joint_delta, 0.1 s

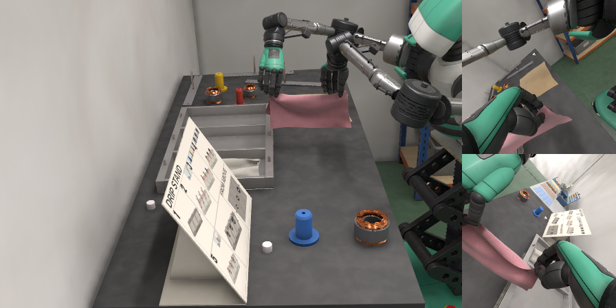R joints 119 46 -82 79 118 -77 -45, 602 -158 196, 11 -1 -99, 20 98 1, 0, tips 16 50 120, 19 61 126, 3 55 124, -12 52 122, -28 54 109. L joints 121 22 -82 99 120 -66 -24, 408 -107 182, 1 0 -100, 20 98 0, 0, tips 18 -48 120, 24 -61 126, 5 -60 125, -13 -53 122, -28 -55 109. Torso joints 143. Base. Camera 928 1461 845, -9 -88 -46, -99 14 -7

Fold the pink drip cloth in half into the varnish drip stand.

R503468492452487514468500t503519489i501478491m501493497r500500500l500500500 L488488501449503481461500t501478488i496521491m500509496r500499500l500500500 T501
